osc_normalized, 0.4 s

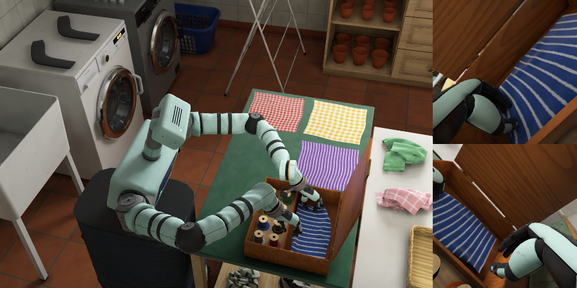R 643 -103 137, 0 0 -100, 100 -2 0, 20, tips 13 23 104, 17 55 105, 3 56 106. L 692 103 24, 1 0 -100, -100 1 -1, 18, tips 13 -25 104, 18 -55 105, 4 -55 105. Base. Camera 761 -1132 1550, -24 68 -69, 96 29 -5

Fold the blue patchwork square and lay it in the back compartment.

[0.000, 0.000, 0.000, 0.000, 0.000, 0.000, 0.51, 0.000, 0.000, 0.000, 0.000, 0.000, 0.000, 0.000, 0.000, 0.000, -0.073, 0.000, -0.001, 0.000, 0.000, 0.000, 0.49, 0.001, 0.005, 0.004, 0.000, 0.000, 0.000, 0.000, 0.000, 0.000, 0.000, 0.000, 0.000]
